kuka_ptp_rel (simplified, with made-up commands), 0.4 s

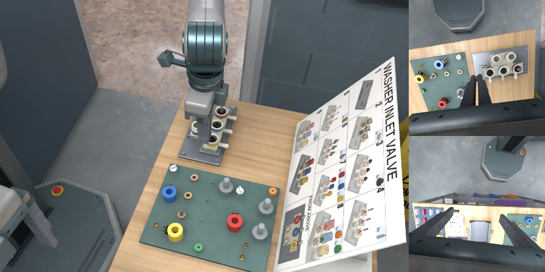R joints 101 56 -81 124 -74 101 -110, 475 -277 238, 0 0 -100, 0 100 0, 128. L joints 83 37 -82 108 -94 95 -105, 580 169 99, 0 0 -100, -10 100 0, 7. Torso joints 713. Camera 777 -346 776, -23 59 -78, 93 36 0

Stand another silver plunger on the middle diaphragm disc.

R: PTP_REL {A1 -0.04, A2 -0.01, A3 -0.02, A4 -0.09, A5 -0.03, A6 0.00, A7 -0.08}
L: PTP_REL {A1 -2.09, A2 7.95, A3 0.25, A4 0.65, A5 -1.23, A6 -1.64, A7 -7.35}
L: GRIP(4.0)
